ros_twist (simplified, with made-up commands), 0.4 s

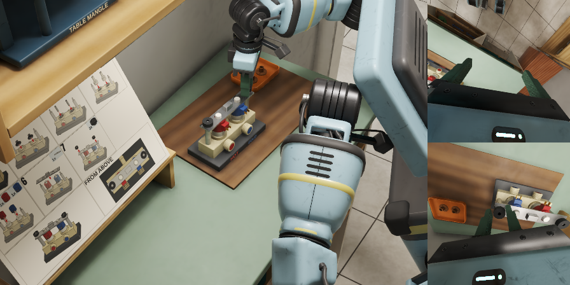R 549 -284 137, 0 0 -100, -3 100 0, 30. L 331 155 301, 0 0 -100, 0 100 0, 110. Base. Camera 320 846 1110, 19 -68 -71, -97 -26 -1

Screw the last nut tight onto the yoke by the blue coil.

right_twist: {linear: {x: 0.000, y: 0.000, z: 0.000}, angular: {x: 0.00, y: 0.00, z: 0.07}}
right_gripper: {position: 0.019}
left_twist: {linear: {x: 0.000, y: 0.000, z: 0.000}, angular: {x: 0.00, y: 0.00, z: 0.00}}
left_gripper: {position: 0.110}
cmd_vel: {linear: {x: 0.000, y: 0.000}, angular: {z: 0.000}}
